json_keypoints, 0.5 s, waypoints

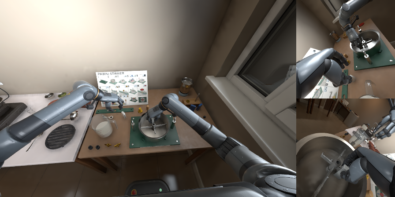R 507 -65 75, 2 7 -100, -15 99 7, 9, tips 17 31 123, 24 57 125, 6 56 125, -14 43 57. L 532 168 206, 0 -1 -100, -42 91 -1, 34, tips 16 -21 124, 26 -72 125, 6 -72 125, -13 -41 66. Base. Head -4 46. Camera 131 -6 698, 69 -5 -72, -7 -100 0
{"right": {"points": [504.8, -72.9, 194.2, 509.0, -79.1, 73.5, 504.6, -50.0, 75.5], "thumb": [17.2, 30.9, 122.8], "index": [24.4, 57.5, 124.6], "middle": [5.6, 56.3, 125.1], "ring": [-13.6, 43.0, 56.7]}, "left": {"points": [531.3, 169.1, 325.6, 520.2, 192.5, 205.4, 542.8, 143.7, 205.8], "thumb": [16.3, -21.4, 123.7], "index": [25.8, -71.5, 125.1], "middle": [5.6, -71.7, 124.6], "ring": [-13.1, -40.6, 66.3]}, "base": [0.0, 0.0, 0.000], "head": [-0.072, 0.802]}

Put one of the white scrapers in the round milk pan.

{"right": {"points": [505.6, -72.8, 192.8, 509.4, -81.3, 71.9, 504.6, -47.5, 74.2], "thumb": [17.0, 27.6, 123.1], "index": [24.5, 60.3, 124.5], "middle": [5.6, 59.1, 125.2], "ring": [-13.5, 43.0, 56.7]}, "left": {"points": [531.2, 169.0, 325.2, 520.4, 191.8, 205.0, 542.5, 144.0, 205.5], "thumb": [16.5, -22.2, 124.0], "index": [25.9, -71.3, 124.2], "middle": [5.6, -71.6, 124.6], "ring": [-13.4, -41.0, 66.1]}, "base": [-0.2, 0.0, 0.000]}
